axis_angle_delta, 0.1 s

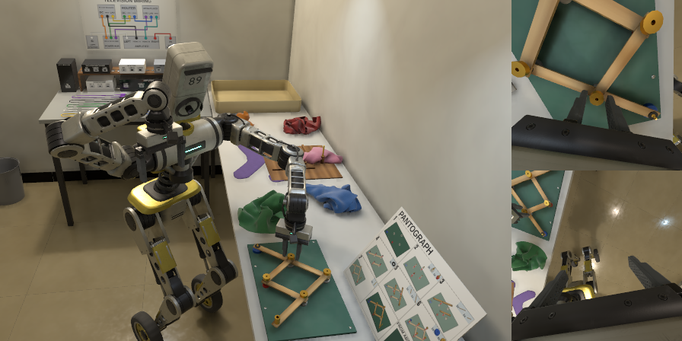R 331 -269 421, 0 0 -100, 0 -100 0, 110. L 544 68 56, 1 0 -100, -92 -40 -1, 33. Base. Camera 1165 -800 999, -59 63 -51, 71 70 5

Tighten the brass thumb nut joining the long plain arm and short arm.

left position: 0.1 0.0 0.0; rotation: 0.00 -0.01 -1.00 0.5; gripper: 0.0
base: 0.0 0.0 0.0
